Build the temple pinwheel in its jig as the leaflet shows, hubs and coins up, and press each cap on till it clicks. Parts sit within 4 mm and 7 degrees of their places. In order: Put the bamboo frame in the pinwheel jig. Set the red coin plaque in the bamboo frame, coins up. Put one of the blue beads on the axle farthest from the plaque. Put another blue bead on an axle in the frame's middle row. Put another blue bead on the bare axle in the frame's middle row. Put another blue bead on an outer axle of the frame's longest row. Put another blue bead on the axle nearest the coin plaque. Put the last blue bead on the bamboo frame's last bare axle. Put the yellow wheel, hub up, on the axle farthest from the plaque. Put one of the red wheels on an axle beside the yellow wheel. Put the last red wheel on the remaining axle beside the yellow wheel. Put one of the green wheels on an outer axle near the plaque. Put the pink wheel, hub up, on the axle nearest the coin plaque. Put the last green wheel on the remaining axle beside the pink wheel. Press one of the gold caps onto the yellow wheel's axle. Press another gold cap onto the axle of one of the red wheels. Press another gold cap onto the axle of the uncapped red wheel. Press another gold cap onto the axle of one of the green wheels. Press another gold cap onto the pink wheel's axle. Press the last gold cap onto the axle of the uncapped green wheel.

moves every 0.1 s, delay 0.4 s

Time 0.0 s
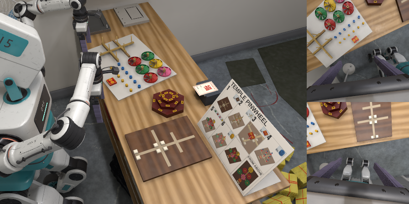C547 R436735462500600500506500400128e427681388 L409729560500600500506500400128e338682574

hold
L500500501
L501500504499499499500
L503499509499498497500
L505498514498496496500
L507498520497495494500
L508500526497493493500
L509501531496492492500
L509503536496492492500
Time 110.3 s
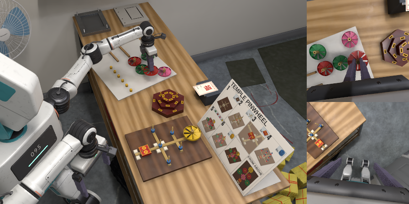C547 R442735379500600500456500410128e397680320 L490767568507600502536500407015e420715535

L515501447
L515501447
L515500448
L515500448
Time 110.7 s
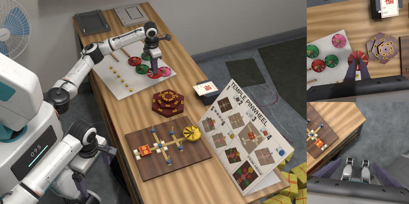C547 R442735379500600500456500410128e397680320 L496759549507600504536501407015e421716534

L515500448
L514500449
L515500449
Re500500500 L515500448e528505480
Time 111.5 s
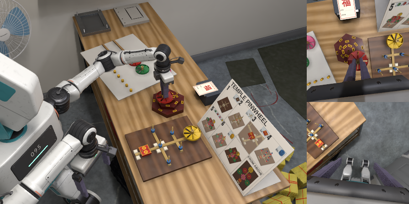C547 R442735379500600500456500410128e397680320 L508759504507600503536500407015e439721525

L514500448e525496470
L515500449e523490470
Re500500500 L514501452e519490469
L513503456e517495470
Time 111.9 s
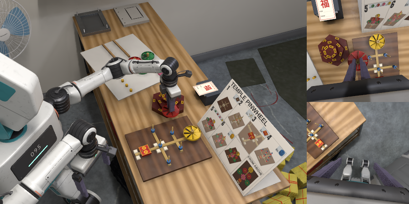C547 R442735379500600500456500410128e397680320 L515759481506600503536500407015e451723513

L511507463e512499474
L508512471
L505515482
L503515491
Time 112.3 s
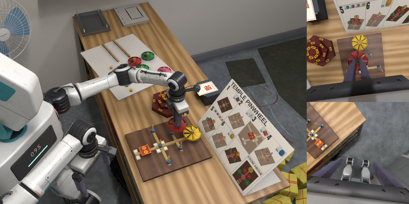C547 R442735379500600500456500410128e397680320 L521760459506600503536500407015e462720499

L501510497
hold
hold
hold
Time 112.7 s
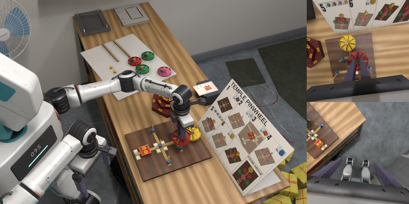C547 R442735379500600500456500410128e397680320 L525764446506600503536500407015e466721490

L500500500
hold
L500502500
L500504500
L501507500501500500500
L501508500
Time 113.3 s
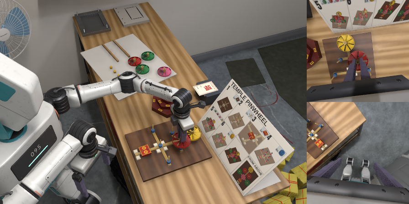C547 R442735379500600500456500410128e397680320 L525767445507600502536500407015e466722490

L500512500
L499518500
L500520500
L500517500
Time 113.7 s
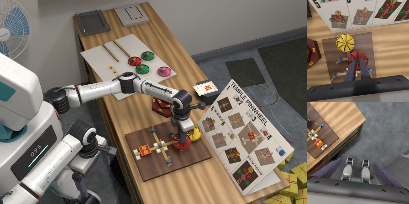C547 R442735379500600500456500410128e397680320 L525769445507600503536500407015e466722490

L500511500500500500515
L500505500
hold
hold
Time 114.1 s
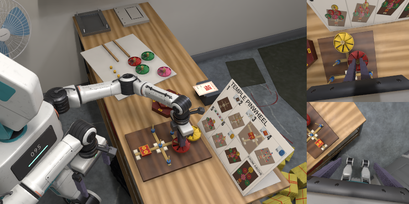C547 R442735379500600500456500410128e397680320 L525776445506600503536501407015e465725491

hold
hold
hold
L500492500
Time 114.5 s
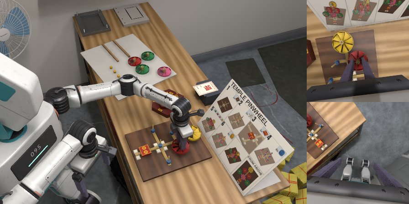C547 R442735379500600500456500410128e397680320 L525778445507600503536501407030e465727491

L500482501
L499469504
L496463510500500500503
L491472525500499499500
L486486539501497499500
L483496548501496499500
L481500551501497498500e473498543
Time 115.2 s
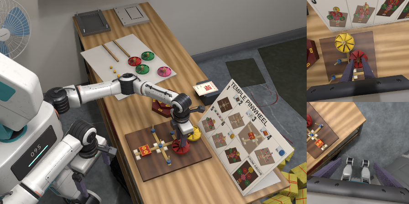C547 R442735379500600500456500410128e397680320 L525771446507600503536500407030e466724491

L481501553502497498500e469497541
L481501552502497498500
L481501552501497499500
L481501552501497499500
